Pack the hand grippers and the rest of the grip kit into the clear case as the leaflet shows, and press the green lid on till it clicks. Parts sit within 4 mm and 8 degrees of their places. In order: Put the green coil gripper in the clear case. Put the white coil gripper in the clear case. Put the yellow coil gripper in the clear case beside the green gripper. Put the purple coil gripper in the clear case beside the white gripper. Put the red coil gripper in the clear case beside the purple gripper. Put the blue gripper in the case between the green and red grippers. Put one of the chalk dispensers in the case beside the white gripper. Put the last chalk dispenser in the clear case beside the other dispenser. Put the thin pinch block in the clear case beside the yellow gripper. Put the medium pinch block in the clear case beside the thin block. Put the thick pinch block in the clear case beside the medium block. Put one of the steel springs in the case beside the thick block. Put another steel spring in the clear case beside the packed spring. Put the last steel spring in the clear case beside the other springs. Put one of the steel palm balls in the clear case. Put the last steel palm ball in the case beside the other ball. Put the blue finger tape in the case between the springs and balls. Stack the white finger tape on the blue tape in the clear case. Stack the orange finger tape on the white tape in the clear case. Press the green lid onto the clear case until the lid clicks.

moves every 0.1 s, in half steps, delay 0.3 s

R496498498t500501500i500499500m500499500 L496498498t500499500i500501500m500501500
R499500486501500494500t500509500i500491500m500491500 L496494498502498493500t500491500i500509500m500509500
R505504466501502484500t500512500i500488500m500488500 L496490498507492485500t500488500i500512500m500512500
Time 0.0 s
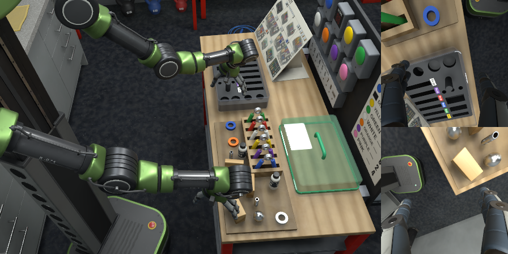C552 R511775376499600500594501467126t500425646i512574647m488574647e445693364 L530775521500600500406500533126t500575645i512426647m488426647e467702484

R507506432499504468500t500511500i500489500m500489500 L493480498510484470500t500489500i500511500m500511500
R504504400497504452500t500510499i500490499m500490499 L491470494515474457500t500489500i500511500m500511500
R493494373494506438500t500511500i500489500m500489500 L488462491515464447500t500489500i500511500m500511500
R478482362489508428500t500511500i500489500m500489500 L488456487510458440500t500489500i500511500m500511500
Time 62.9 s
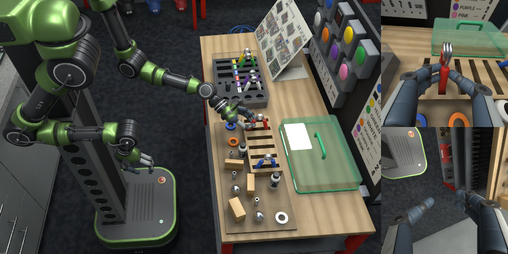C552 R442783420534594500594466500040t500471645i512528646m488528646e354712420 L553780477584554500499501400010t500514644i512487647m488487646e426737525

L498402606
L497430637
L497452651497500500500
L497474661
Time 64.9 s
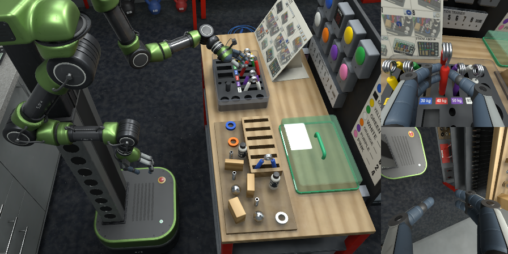C552 R442783420534594500594466500040t500471645i512528646m488528646e354712420 L553775561584554499500498400010t500514644i512487647m488487646e430737539

hold
hold
hold
L498496497
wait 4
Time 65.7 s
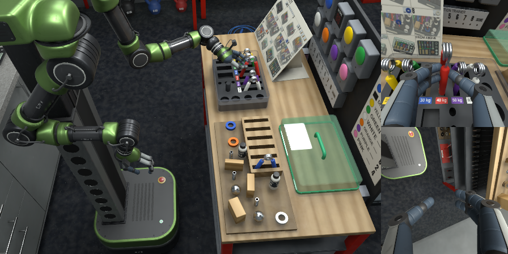C552 R442783420534594500594466500040t500471645i512528646m488528646e354712420 L552776561584554499500498400010t500514644i512487647m488487646e430737539

L500500500500500497500
L500502500
L500506500500498497500
L500508500
L499512498
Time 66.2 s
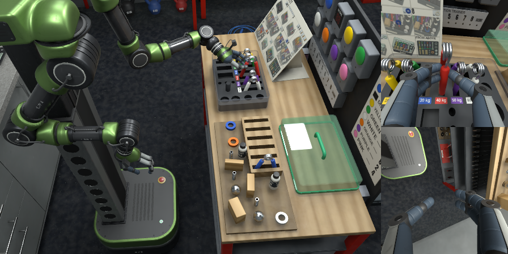C552 R442783420534594500594466500040t500471645i512528646m488528646e354712420 L553776561584554499500498400010t500514644i512487647m488487646e430737539

L497512500
L497512500
L497512500
L497512500
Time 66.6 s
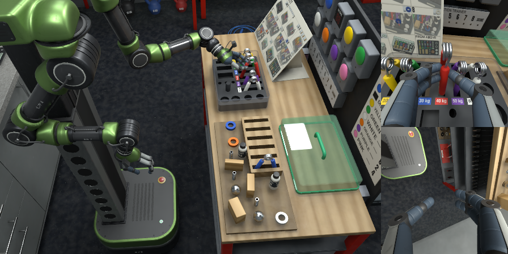C552 R442783420534594500594466500040t500471645i512528646m488528646e354712420 L553778561585553500501498400010t500514644i512487647m488487646e430737539

L499512498
L499512498
L499512498
L497514500
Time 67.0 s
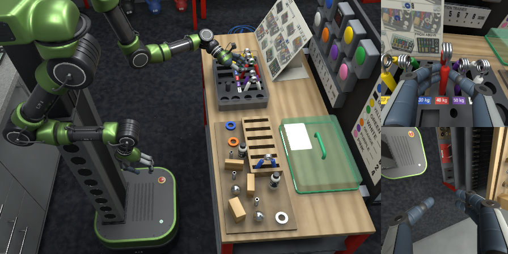C552 R442783420534594500594466500040t500471645i512528646m488528646e354712420 L553780561585553500501498400010t500514644i512487647m488487646e430737539

L497514500
L497512500t500483493i500518492
L499512498
L499512498
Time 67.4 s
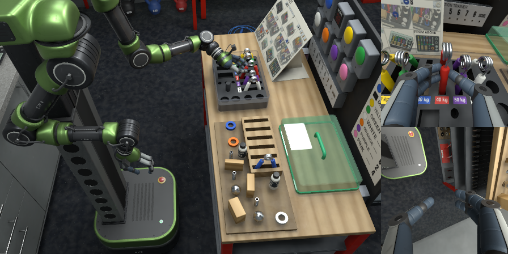C552 R442783420534594500594466500040t500471645i512528646m488528646e354712420 L553783561585553500501498400010t500514644i512487647m488487646e431736539

L499512498
L500512500
L497512500
L497512500
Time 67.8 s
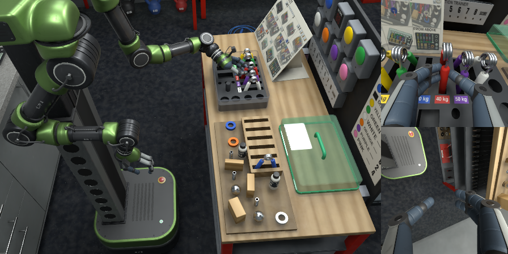C552 R442783420534594500594466500040t500471645i512528646m488528646e354712420 L553785561585553500501498400010t500515644i512487647m488487646e431736539

L497512500
hold
hold
hold
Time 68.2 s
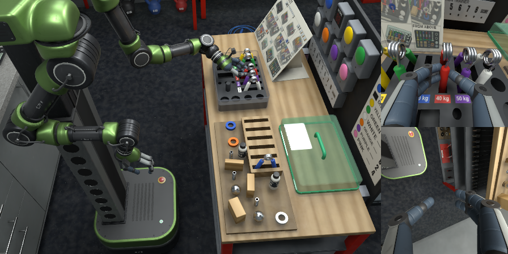C552 R442783420534594500594466500040t500471645i512528646m488528646e354712420 L553788561585553500501498400010t500515644i512487647m488487646e432736540

hold
L499498498t500491496i500509496m500508497
Lt500499500i500501500m500501500
Lt500502500i500499500m500499500
Lt500502500i500498500m500497500
hold
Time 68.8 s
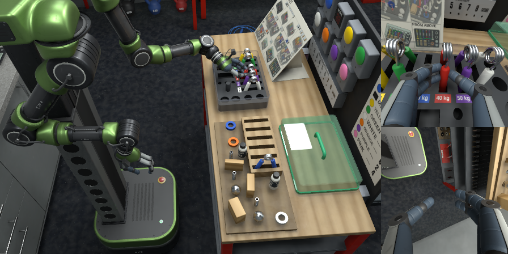C552 R442783420534594500594466500040t500471645i512528646m488528646e354712420 L553788561585553500501498400011t500515644i512487647m488487646e432736540

hold
L490494500
L472482499
L452466496i500499500
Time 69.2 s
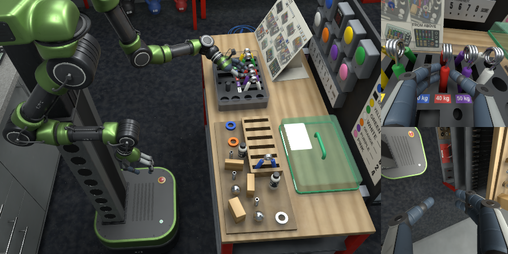C552 R442783420534594500594466500040t500471645i512528646m488528646e354712420 L553788561585553500501498400016t500518644i512485647m488484646e432736540

L436450490502498499500i500497500m500499500
L431436467502494499500t500501501
L431428429504486499500m500498501
L436430390504480499500t500502501
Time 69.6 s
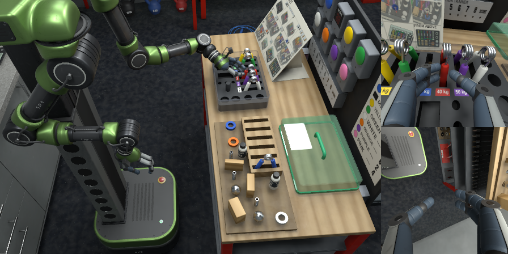C552 R442783420534594500594466500040t500471645i512528646m488528646e354712420 L546784561585553500501499400016t500518644i512484647m488483646e425737537

L441442362505476496500m500499500
L443456348505472494500
L442470344507470492500
L446480356507474492500
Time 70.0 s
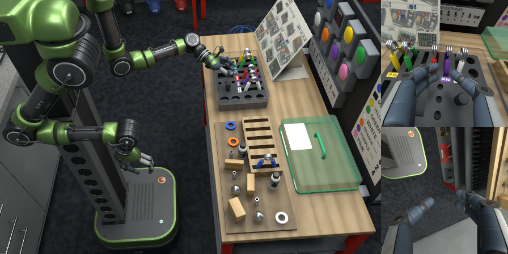C552 R442783420534594500594466500040t500471645i512528646m488528646e354712419 L536773546584553510511501401020t500519645i512482647m488482647e406738527

L453486378504480492500
L461492397503484490500
L464496407501486492500
L465500409502488493500
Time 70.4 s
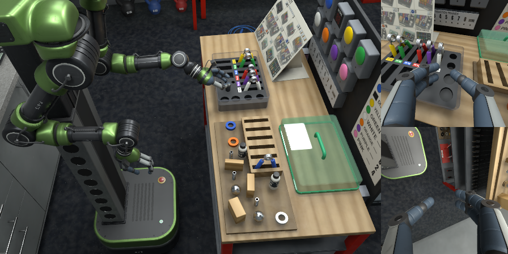C552 R442783420534594500594466500040t500471645i512528646m488528646e354712419 L526769522583550526527505404020t500519645i512482647m488482646e390735532

L465502409502490493500
L468504417501490494500
L472506431
L480506453499496496500
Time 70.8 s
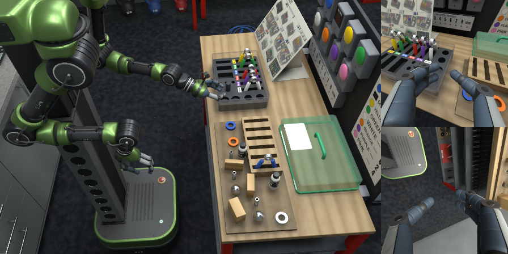C552 R442783420534594500594466500040t500471645i512528646m488528646e354712420 L520769507582546533535506406020t500519645i512482647m488482646e391735541

hold
L496504491
hold
hold
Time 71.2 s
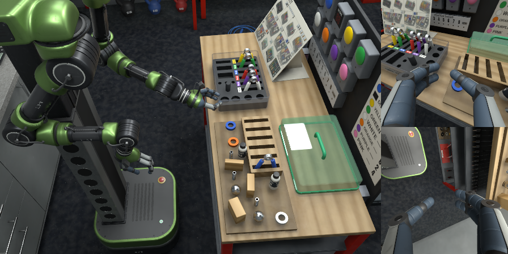C552 R442783420534594500594466500040t500471645i512528646m488528646e354712420 L517770497582544536538505407020t500519645i512482647m488482646e395735544

hold
hold
hold
hold
L501502502
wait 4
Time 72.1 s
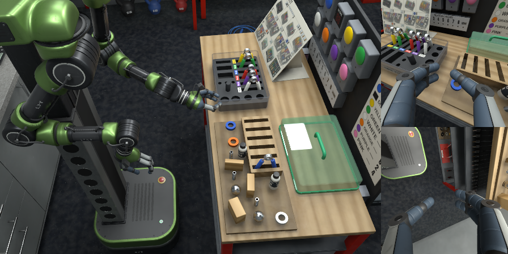C552 R442783420534594500594466500040t500471645i512528646m488528646e354712420 L517770497582544536538505407020t500519645i512482647m488482646e395735544

B504495495
B513485485
L503500498501500502500 B522474474
B530464465
B535457459
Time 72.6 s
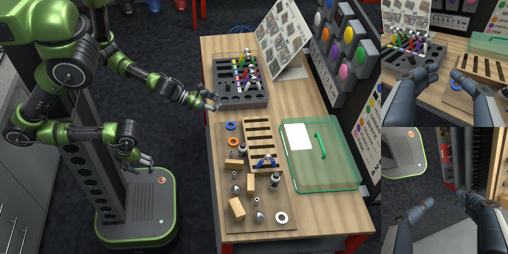C552 R442783419535594499594465499040t500471645i512528646m488528646e355712418 L517770495583544535537504407020t500519645i512482647m488482646e398735541

B539453455
B538453455
B535457458
B530463464
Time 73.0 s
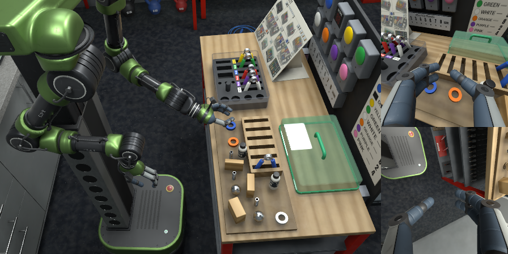C552 R450783398534594496593466489040t500471645i512528646m488528646e364712407 L534770466586544526526505404020t500519645i512482647m488482646e421736524

L492496506 B523472472
B514483482
hold
hold
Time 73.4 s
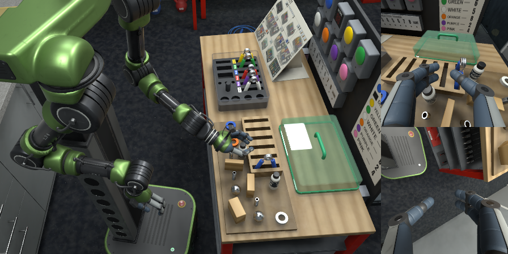C552 R456783374533594492591466478040t500471645i512528646m488528646e370712395 L547771432588544516515506401020t500519645i512482647m488482646e440735505

hold
hold
hold
hold
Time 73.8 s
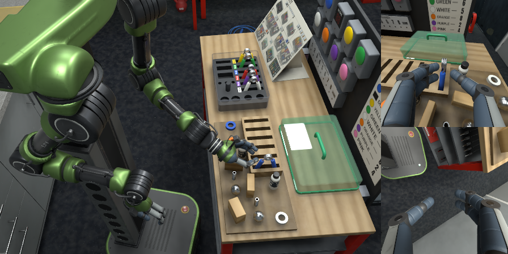C552 R456783371533594491591466476040t500471645i512528646m488528646e370712393 L548770428589544514513505401020t500519645i512482647m488482646e441735504

hold
hold
hold
L498502504
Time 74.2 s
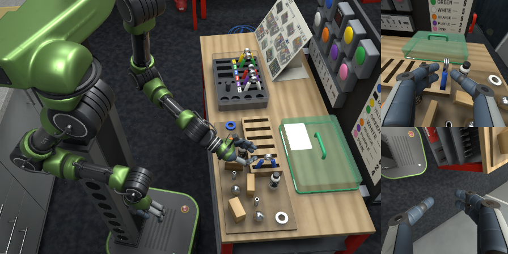C552 R456783371533594491591466476040t500471645i512528646m488528646e371712394 L548770427589544514513505401020t500519645i512482647m488482646e442735503

L498510504
L497536502
L498562501502502499500
L498568501
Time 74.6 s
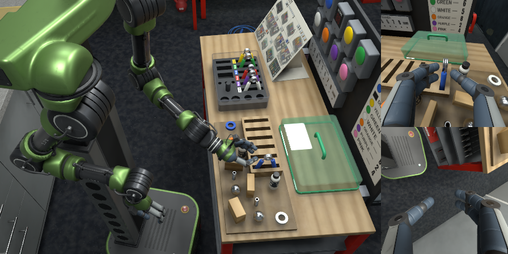C552 R456783372533594491591466476040t500471645i512528646m488528646e371712394 L548770428589544514513505401020t500519645i512482647m488482646e442735503

L500558500
L498536501
hold
hold
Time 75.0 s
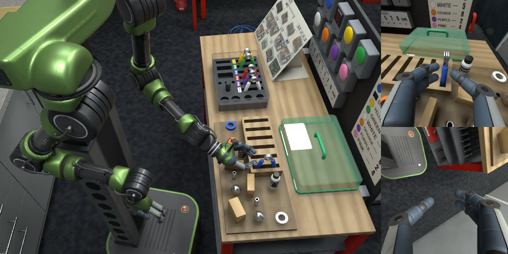C552 R456783371533594491591466476040t500471645i512528646m488528646e371712394 L548779428589544514512506401020t500519645i512482647m488482646e442736503

hold
hold
L512504499
L523510501
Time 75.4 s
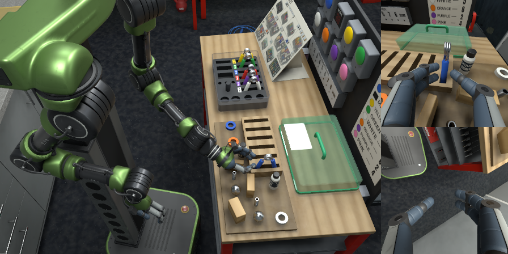C552 R456783372533594491591466476040t500471645i512528646m488528646e371712394 L547783428589544513512506401020t500519645i512482647m488482646e443736502

L534516502500498500500
L537518503
L534516502
L528514504t500496500i500505500m500503500
Lt500495500i500506500m500504500
